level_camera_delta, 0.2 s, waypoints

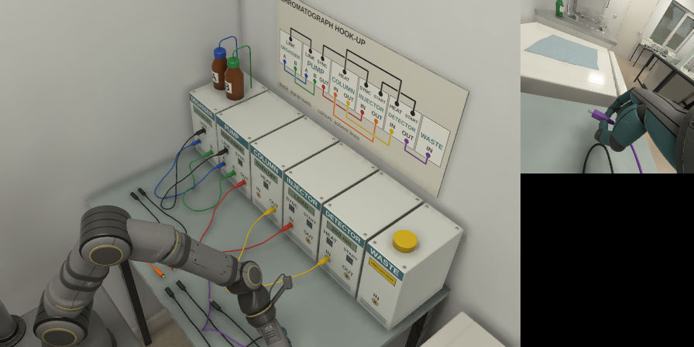R 54 1098 586, 37 93 7, 20 0 -98, 2, tips 15 29 90, 15 49 91, 6 38 52. Base. Camera 1163, -1 68 73, 100 1 0

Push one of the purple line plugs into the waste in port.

R546500450504508496498t501511495i502490494m500500500 B500500500
